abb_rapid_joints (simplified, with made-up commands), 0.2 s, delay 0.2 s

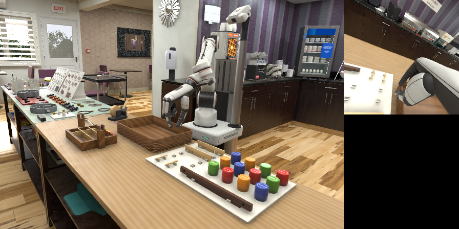R joints -32 -2 118 -60 51 73, 569 206 931, 11 7 -99, 91 -40 8, 4, tips 22 48 176, 22 85 178, 9 62 105, -14 57 94, -30 55 84. Torso joints 374. Base. Camera 1314 938 1248, -68 -69 -25, -72 70 3
MoveAbsJ [-32.4,-1.9,117.6,-59.8,51.4,73.1], v10, fine, tool0;
g_MoveTo 3.7;
Set_thumb [21.7,48.5,176.2];
Set_index [22.2,84.9,178.1];
Set_middle [9.2,62.0,105.3];
Set_ring [-14.2,57.4,94.1];
Set_little [-30.0,55.5,84.2];
Set_torso [374.4];
Set_base [0.0,0.0,0.0];

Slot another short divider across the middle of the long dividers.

MoveAbsJ [-41.5,0.6,119.9,-59.6,44.2,76.7], v300, fine, tool0;
g_MoveTo 4.0;
Set_thumb [21.7,48.3,176.3];
Set_index [22.7,84.6,178.1];
Set_middle [9.1,62.5,104.6];
Set_ring [-14.3,57.5,94.0];
Set_little [-29.6,55.4,83.9];
Set_base [0.1,-0.1,0.0];
